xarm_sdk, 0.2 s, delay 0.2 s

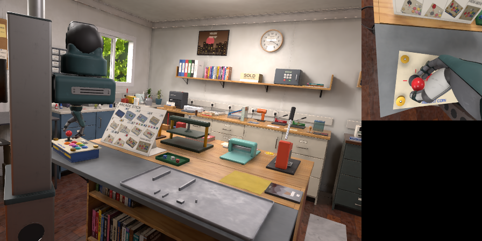R 128 581 107, -55 25 -80, 72 -34 -60, 45, tips 15 17 125, 24 77 125, 7 77 126. Base. Camera -138 -836 452, 58 80 -16, 82 -57 9
arm.set_servo_cartesian([128.4, 581.2, 107.2, -143.0, 0.0, 65.1])
arm.set_gripper_position(397)
arm.move_thumb(15.0, 16.9, 124.5)
arm.move_index(24.1, 76.5, 125.3)
arm.move_middle(6.5, 76.9, 125.5)
base.move(0.0, 0.0, 0.0)

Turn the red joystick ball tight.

arm.set_servo_cartesian([127.9, 584.9, 106.6, -143.2, -0.3, 113.6])
arm.move_thumb(14.6, 16.5, 124.5)
arm.move_index(24.1, 77.1, 125.2)
arm.move_middle(6.5, 77.0, 125.5)
